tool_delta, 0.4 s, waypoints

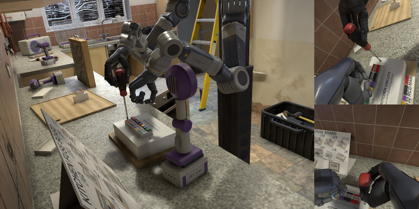R -160 263 924, 25 82 -51, -89 -1 -45, 25, tips 15 28 124, 20 68 125, 4 68 125, -13 63 122, -28 65 109. L -81 337 849, 0 100 0, 98 0 -22, 0, tips 18 -37 106, 19 -57 108, 6 -43 74, -10 -40 66, -21 -39 59. Base. Camera 1402, -4 37 93, 99 10 0

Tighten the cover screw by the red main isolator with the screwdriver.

R498499504488499519485t500527490i500483495m500490496l500501500 L499500500500500500500i500500500m500500500r500500500l500500499 B500500500
